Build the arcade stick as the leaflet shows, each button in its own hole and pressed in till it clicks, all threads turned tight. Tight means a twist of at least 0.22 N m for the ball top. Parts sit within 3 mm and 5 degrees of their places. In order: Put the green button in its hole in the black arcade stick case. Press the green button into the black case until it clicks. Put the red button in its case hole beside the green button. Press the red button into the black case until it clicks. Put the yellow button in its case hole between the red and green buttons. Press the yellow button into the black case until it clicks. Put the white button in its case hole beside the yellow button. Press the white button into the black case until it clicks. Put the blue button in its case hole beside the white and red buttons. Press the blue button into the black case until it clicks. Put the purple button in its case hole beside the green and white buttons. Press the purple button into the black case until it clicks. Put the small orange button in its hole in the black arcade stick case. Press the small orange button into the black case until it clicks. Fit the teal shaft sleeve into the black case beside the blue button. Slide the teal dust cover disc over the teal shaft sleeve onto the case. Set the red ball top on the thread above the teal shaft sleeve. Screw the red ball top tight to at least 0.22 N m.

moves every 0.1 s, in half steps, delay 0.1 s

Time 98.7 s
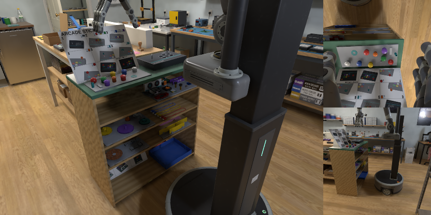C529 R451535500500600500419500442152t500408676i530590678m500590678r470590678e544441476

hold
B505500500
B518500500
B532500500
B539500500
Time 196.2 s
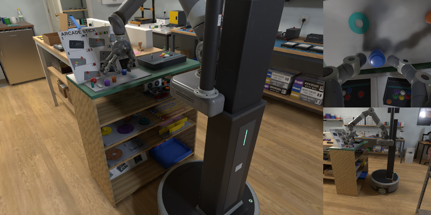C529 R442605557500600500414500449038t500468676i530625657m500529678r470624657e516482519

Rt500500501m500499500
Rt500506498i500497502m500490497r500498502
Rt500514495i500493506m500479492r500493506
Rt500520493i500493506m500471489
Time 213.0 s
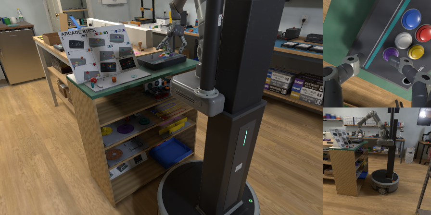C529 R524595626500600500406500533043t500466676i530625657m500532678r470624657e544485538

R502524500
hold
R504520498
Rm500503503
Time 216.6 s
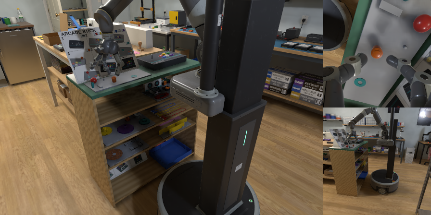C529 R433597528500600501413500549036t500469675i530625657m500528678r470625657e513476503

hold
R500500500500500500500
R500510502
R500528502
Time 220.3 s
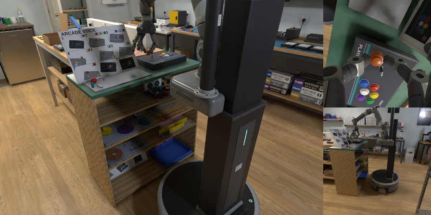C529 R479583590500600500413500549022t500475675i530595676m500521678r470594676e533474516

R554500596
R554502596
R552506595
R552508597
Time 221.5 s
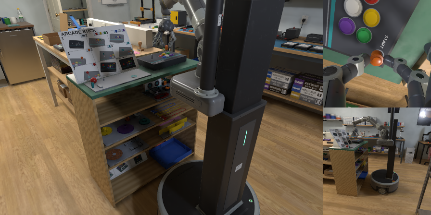C529 R509590649500600499413501549022t500475675i530595676m500521678r470594676e536505555

R502502506
hold
hold
hold
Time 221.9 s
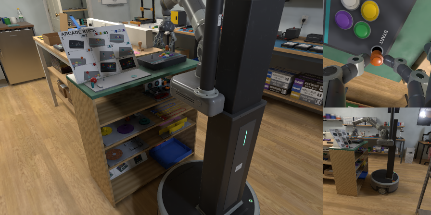C529 R509591651500600500413500549023t500475675i530595676m500521678r470594676e536508557

hold
R500512502
R500526502
R500526502
R500518500
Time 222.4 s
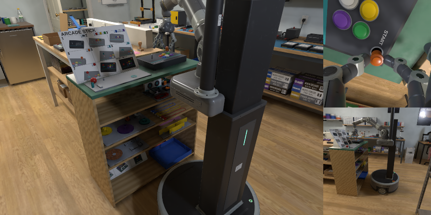C529 R509594652500600500413500549023t500475675i530595676m500521678r470594676e536509558

R500512500
R500510500
hold
hold
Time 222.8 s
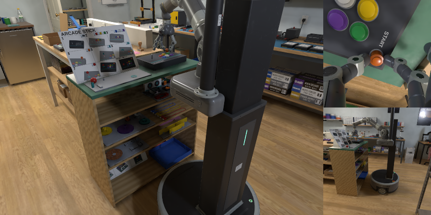C529 R509597652500600500413500549022t500475675i530595676m500521678r470594676e535510558

hold
R500500500t500503499m500495498
Rt500499500m500499500
Rt500498500m500502500
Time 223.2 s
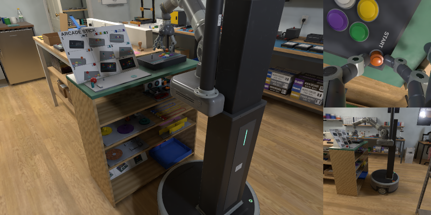C529 R509597652500600500413500549023t500475675i530595676m500521678r470594676e535510558

Rt500497500m500503500
Rt500496500m500504500
Rt500495500i500509496m500506500r500509496
Rt500497500i500519490r500519490
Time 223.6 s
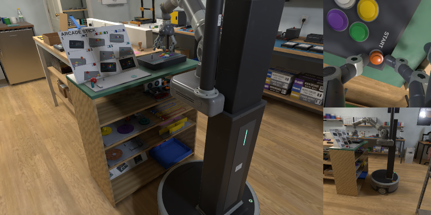C529 R509597652500600500413500549030t500471676i530595676m500525678r470594676e536510558

Ri500520489r500520489
Ri500516489r500517489
Ri500511491r500512490
R504494498i500505496r500509492
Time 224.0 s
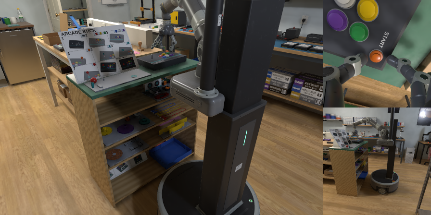C529 R509597652500600500413500549036t500469676i530616665m500529678r470615665e536510558

R510482493
R521478487r500504497
R533486482i500505496r500502498
R531500484i500505496
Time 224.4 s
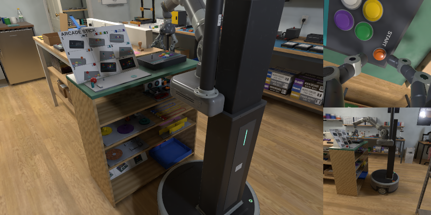C529 R512594650500600500413500549036t500469676i530620661m500529678r470624658e537507556

R515512491
R502520498
R498524500r500501500
R502524498
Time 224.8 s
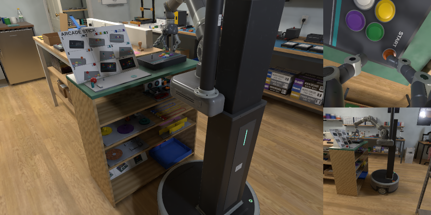C529 R515595648500600501413500549035t500469676i530624658m500528677r470624657e539503555

R502522498
Rm500502502
Rm500503503
hold
R503504490t500504500m500499502
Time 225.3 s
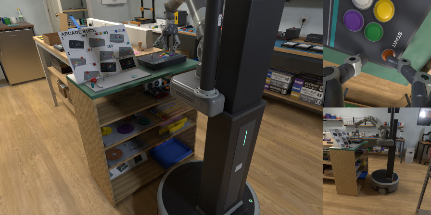C529 R515596648499600501413498549034t500469676i530625657m500527676r470625657e540503555

R499476478
R489452455t500504500m500497501
R476438432t500503500m500495500
R465446416t500506498i500498502m500491497r500499501
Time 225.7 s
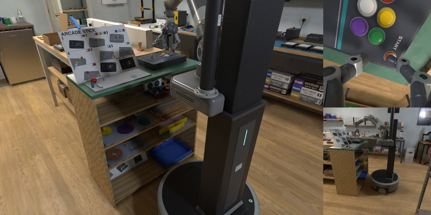C529 R515591643500600500413499549031t500473676i530625657m500527678r470625657e540498550

R458456411498498500500t500502500i500500499m500497500r500500499
R450464411t500506499i500498501m500492498r500499501
R445470412t500498501i500501499m500503501r500501499
R441474414498498498500t500498501i500503497m500502501r500504497
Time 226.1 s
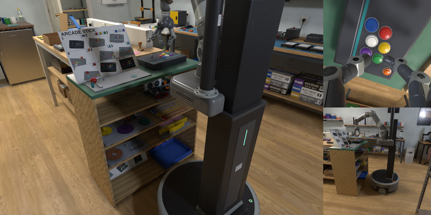C529 R505581624500600501413499549021t500476675i530621660m500521677r470622659e538483535

R439478414i500503497r500502498
R437482414498498500500i500505496m500502501
R435486414
R435488416498498500500i500505496
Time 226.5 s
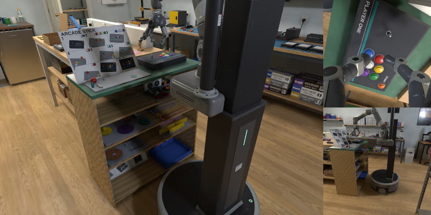C529 R492576605500600501412500548024t500475676i530620661m500522678r470624657e536476522

R433492416i500503497
R431494417500498500500
R431496417
R431498417498498500500
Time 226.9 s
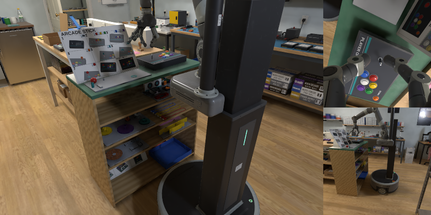C529 R477574587500600501411500546025t500475676i530624657m500523678r470624657e534472513

R431500419
R431504421498498500500
R429506419
R429508419500498502500
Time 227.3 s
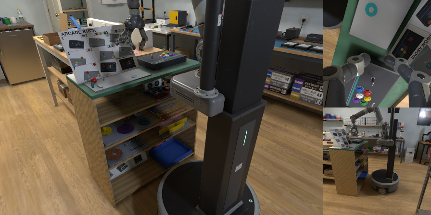C529 R461574569501600500411500545025t500475676i530625657m500523678r470624657e530471508

R429510419
R429512419500498500500
R429514423500496500500
R429518423
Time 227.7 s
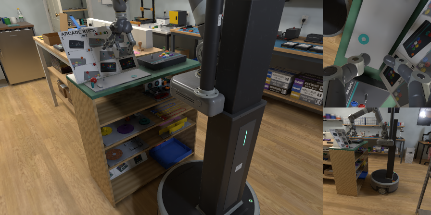C529 R445576551500600500410500544025t500475676i530625657m500523678r470624657e525472505

R431522421
R431524423500498502500
R431528423
R431534425
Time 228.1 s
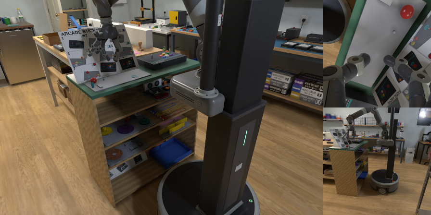C529 R429581534501600500410500543025t500475676i530625657m500523678r470624657e515475503

R435540426
R440544430500498500500
R448546441
R459544453
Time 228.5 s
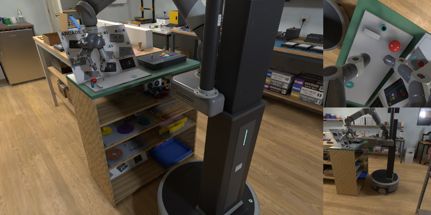C529 R415590518501600500409501542025t500475676i530625657m500523678r470624657e503482502

R472538466
R485524481
hold
R500500500
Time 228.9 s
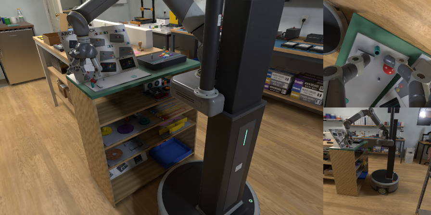C529 R408598510501600501409501542025t500475676i530625657m500523678r470624657e496487500

hold
hold
R502518500
R502536500
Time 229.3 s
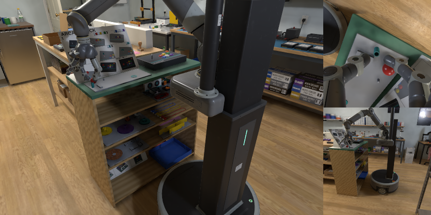C529 R408598510501600500409500542025t500475676i530625657m500523678r470624657e496487500

R500538500
R500528500
R502514500
hold
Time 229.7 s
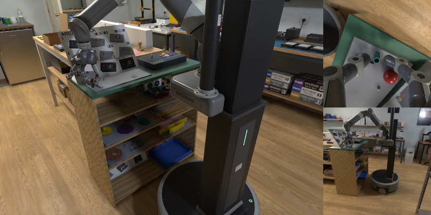C529 R408605510501600500409500542025t500475676i530625657m500523678r470624657e494489501

R500502502
hold
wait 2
Rt500505500m500495500
hold
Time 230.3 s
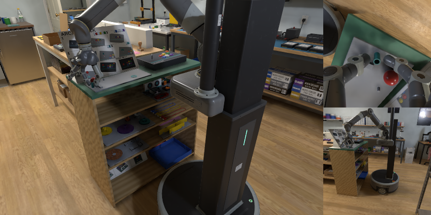C529 R408606510500600501409500542025t500475676i530625657m500523678r470624657e494489501

Rt500505500m500495500
Rt500505500m500495500
Rt500503499i500499501m500495498
Rt500510496i500495505m500484493r500495504
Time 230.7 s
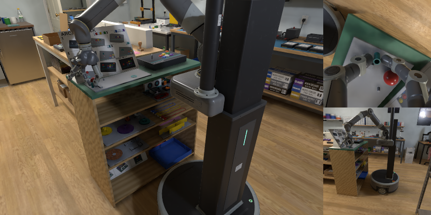C529 R408606510500600501409500542013t500480676i530625657m500517678r470624657e494489501

Rt500516493i500493506m500475488r500493506
Rt500514495i500493506m500480492r500493506
R502488502t500509497i500492506m500488496r500492506
R506468506t500506498i500492506m500491497r500492506e516488507
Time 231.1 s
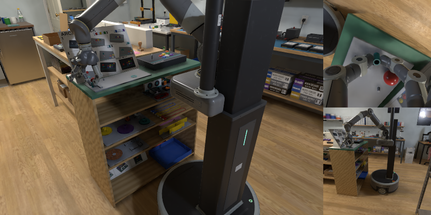C529 R408606510501600500409500542008t500483675i530618663m500514677r470618663e494489501

R515450519500494502500i500492506r500492506
R532440538498484500500t500505498i500492505r500492505
R546438557498474500500i500492505r500492505
R556444572500466500500t500507498i500493504m500489496r500492505
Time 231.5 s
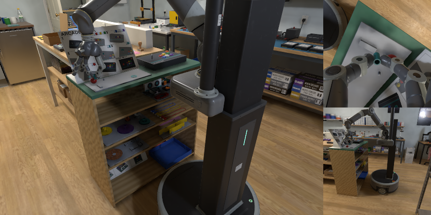C529 R413594516500600500406500534009t500482675i530608670m500514677r470608670e500484503

R561452580500462498500t500508497i500493504m500487495r500492504
R563460582500458498500t500510497i500494503m500485494
R565470584500454498500t500511496i500495503m500484493
R567474584500452498500i500496502m500483493r500496502
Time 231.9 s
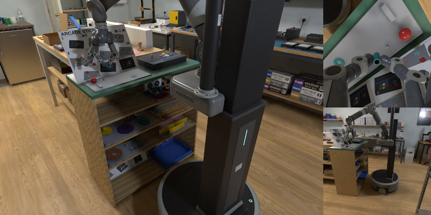C529 R426584533499600500400499503008t500483675i530600674m500514677r470599674e513478507

R569478587500452498500i500496501r500496502
R569482589500450498500i500498500m500484493
R569488587500448498500t500510496i500498501m500485494
R567492586500448498500t500509496i500498501
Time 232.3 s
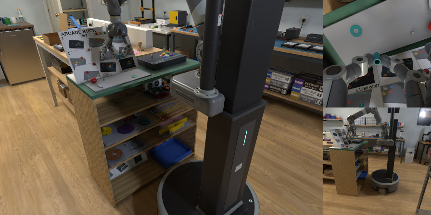C529 R442580553500600500406500466008t500483675i530596675m500514677r470595676e523474511

R567492586500448500500i500498501m500486495
R569494589500448500500t500509497
R569500589500450498500
R567504588500454498500t500508497
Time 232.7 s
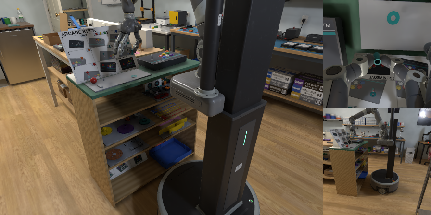C529 R457579572499600500427499432008t500483675i530594676m500515678r470595676e531474517

R567506586500456500500m500487495
R569508587502458500500t500507497m500488495
R567514584502464500500m500489496
R561518578500470500500t500506498
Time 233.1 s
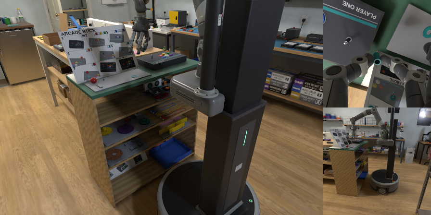C529 R472580591500600500454500411008t500483675i530594676m500514678r470595676e537476524

R550520565500478500500m500490496
R537518548502488500500
R522514527
R509506511t500505498m500492497
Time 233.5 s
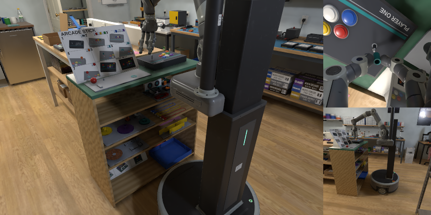C529 R482584604499600500467499406009t500483675i530594676m500515678r470595676e541480532

Rt500502499i500503499m500496498r500502499
Ri500508496m500497499r500507496
Ri500510495r500510495
R500504500t500503499i500509495m500495498r500509495
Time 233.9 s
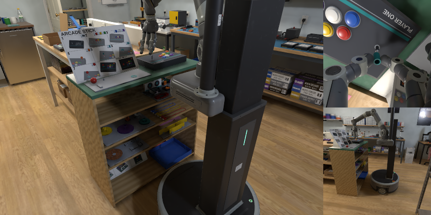C529 R483585605499600500466500406010t500482675i530599674m500515678r470599674e541481532

R498512498i500504498m500494498r500504498
R498518498
R498518500t500504499
R500518500i500499501r500499501
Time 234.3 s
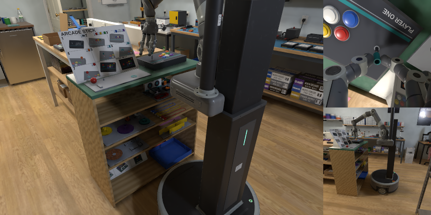C529 R483588604500600500466500406010t500482675i530605671m500515678r470605671e541481533

R500520500
R500522500
R500524500
R500524500t500503499i500500499r500500499
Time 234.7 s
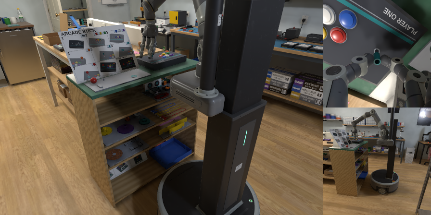C529 R483592604500600500466500406009t500482676i530604672m500515678r470604672e540483535

R500522500i500501499m500495498r500501499
R500516500r500502499
Ri500503499r500503499
hold
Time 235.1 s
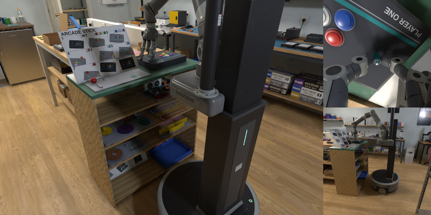C529 R483596604500600500466500406009t500482676i530605671m500515678r470605671e540484536

hold
Rt500499501i500501499m500499500r500501499
Rt500481507i500506496m500518506r500506496
Rt500460509i500511492m500542507r500512491
Rt500437502i500514489m500558503r500515489
